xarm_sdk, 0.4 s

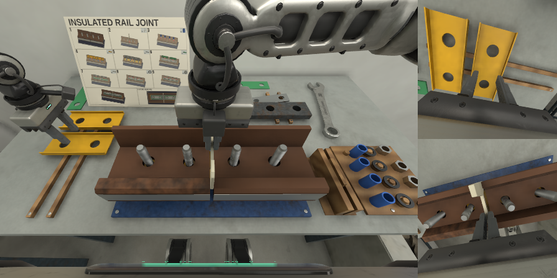R 307 -7 177, 0 1 -100, 0 -100 -1, 5. L 421 424 69, 0 1 -100, -100 0 0, 40. Base. Head 0 53. Camera 114 0 444, 60 0 -80, 0 -100 0
right.set_servo_cartesian([306.6, -6.8, 176.8, -179.6, -0.1, -0.2])
right.set_gripper_position(38)
left.set_servo_cartesian([420.7, 424.4, 68.5, -179.8, 0.4, -89.7])
left.set_gripper_position(311)
base.move(0.0, 0.0, 0.0)
head.move(0.0, 52.8)

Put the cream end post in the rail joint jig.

right.set_servo_cartesian([306.3, -6.6, 172.9, -179.6, -0.1, -0.1])
right.set_gripper_position(3)
left.set_servo_cartesian([420.8, 424.6, 68.6, -179.8, 0.4, -89.7])
base.move(-0.2, 0.0, 0.0)
